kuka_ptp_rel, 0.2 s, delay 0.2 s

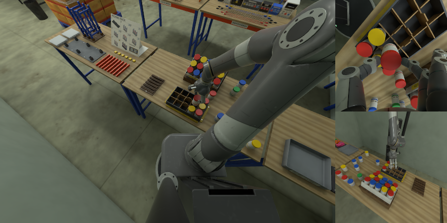R joints 47 24 41 129 -37 39 -8, 472 -68 162, 4 1 -100, 98 22 4, 47, tips 0 -37 175, 30 107 171, 0 33 178, -30 96 176. Torso joints 869. Base. Camera 3 156 858, 45 0 -89, 0 -100 0

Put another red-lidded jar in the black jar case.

PTP_REL {A1 -2.35, A2 1.92, A3 -2.52, A4 0.23, A5 -1.90, A6 -2.46, A7 2.98}
GRIP(31.7)
